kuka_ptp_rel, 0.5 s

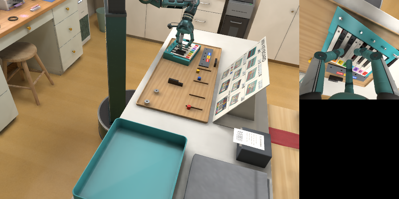R joints 12 -11 102 -39 -105 -72, 267 -109 859, 0 -2 -100, 58 82 -1, 30, tips 0 -24 153, 20 12 152, -20 12 152. Torso joints 827. Base. Camera -197 -1381 1575, 17 74 -65, 98 -17 7

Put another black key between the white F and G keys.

PTP_REL {A1 -30.75, A2 -3.36, A3 5.26, A4 -0.77, A5 2.36, A6 -6.26}
GRIP(33.3)
